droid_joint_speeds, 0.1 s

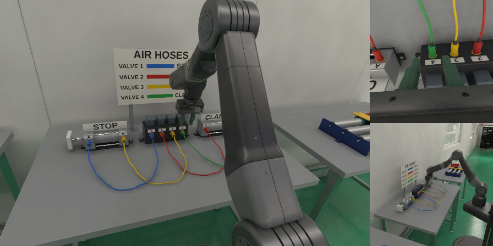R joints -28 49 69 0 47 0, 662 245 974, 23 12 -96, -47 88 0, 35. Torso joints 498. Base. Camera -175 147 1423, 87 11 -47, 16 -98 7

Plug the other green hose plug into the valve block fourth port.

[0.00, -0.43, 0.33, 0.00, 0.10, 0.00, 0.39, 0.000, 0.000, 0.000, 0.00]
